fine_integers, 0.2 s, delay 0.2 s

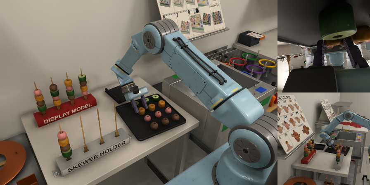R 547 34 30, -65 1 -76, 0 -100 -1, 39. Base. Camera -94 481 669, 67 -47 -57, -57 -82 0
54742,3367,3020,-29412,7,10833,3915,0,0,0

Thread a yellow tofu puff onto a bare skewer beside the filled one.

54745,3324,2250,-29432,13,10813,3915,-2,2,1
